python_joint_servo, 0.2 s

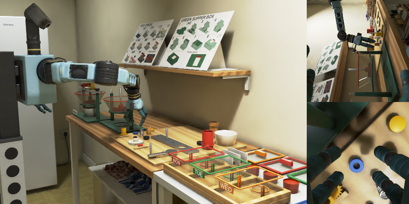R joints 93 70 -104 114 -95 64 -85, 467 -259 72, 20 16 -97, 64 -77 0, 38, tips 19 -27 131, 19 27 131, -19 27 131, -19 -27 131. L joints 71 129 -128 130 -13 76 39, 164 236 155, 21 -98 3, 3 -3 -100, 112, tips 19 66 131, 19 -66 131, -19 -66 131, -19 66 131. Torso joints 718. Base. Camera -420 -1679 448, 57 81 -16, 82 -57 -1
right.servo_j([1.619, 1.220, -1.818, 1.993, -1.664, 1.121, -1.484])
right.gripper.move(0.038)
right.move_thumb(0.019, -0.027, 0.131)
right.move_index(0.019, 0.027, 0.131)
right.move_middle(-0.019, 0.027, 0.131)
right.move_ring(-0.019, -0.027, 0.131)
left.servo_j([1.247, 2.250, -2.242, 2.272, -0.221, 1.326, 0.684])
left.gripper.move(0.112)
left.move_thumb(0.019, 0.066, 0.131)
left.move_index(0.019, -0.066, 0.131)
left.move_middle(-0.019, -0.066, 0.131)
left.move_ring(-0.019, 0.066, 0.131)
torso.move(0.718)
base.move(0.000, 0.000, 0.000)

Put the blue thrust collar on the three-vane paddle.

right.servo_j([1.619, 1.216, -1.817, 1.996, -1.665, 1.123, -1.475])
left.servo_j([1.246, 2.251, -2.241, 2.273, -0.222, 1.326, 0.684])
